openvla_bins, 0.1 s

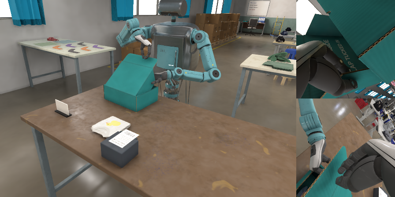R -21 -275 1316, -8 93 35, 82 26 -51, 6, tips 15 36 124, 21 57 126, 4 57 126. L 15 -107 1302, -50 41 -77, 87 23 -44, 0, tips 16 -31 125, 21 -44 123, 4 -46 125. Base. Camera 1395, 3 -91 -42

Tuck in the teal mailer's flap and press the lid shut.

129 128 127 131 130 126 15 128 128 128 128 128 128 128 128 128 128 128 128 128 128 128 0 128 128 128 128 128 128 128 128 128 128 128 128
